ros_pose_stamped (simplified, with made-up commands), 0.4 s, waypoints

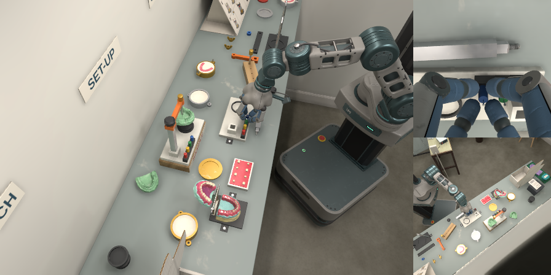R 577 -189 57, 14 -14 -98, 99 -8 15, 17, tips 0 -18 158, 20 0 157, 0 18 158, -17 0 157. Base. Camera 1119 330 947, -33 -48 -82, -82 57 0
pose: {position: {x: 0.5775, y: -0.1894, z: 0.0565}, orientation: {x: 0.735, y: 0.671, z: 0.006, w: 0.099}}
gripper: {position: 0.0174}
thumb: {thumb_x: 0.0000, thumb_y: -0.0184, thumb_z: 0.1576}
index: {index_x: 0.0198, index_y: 0.0000, index_z: 0.1574}
middle: {middle_x: 0.0000, middle_y: 0.0180, middle_z: 0.1580}
ring: {ring_x: -0.0165, ring_y: 0.0000, ring_z: 0.1572}
base: {forward: 0.0000, left: 0.0000, turn_left: 0.000}

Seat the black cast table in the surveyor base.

pose: {position: {x: 0.5775, y: -0.1894, z: 0.0625}, orientation: {x: 0.735, y: 0.671, z: 0.006, w: 0.099}}
gripper: {position: 0.0224}
thumb: {thumb_x: 0.0000, thumb_y: -0.0211, thumb_z: 0.1578}
index: {index_x: 0.0206, index_y: 0.0000, index_z: 0.1573}
middle: {middle_x: 0.0000, middle_y: 0.0210, middle_z: 0.1570}
ring: {ring_x: -0.0209, ring_y: 0.0000, ring_z: 0.1564}
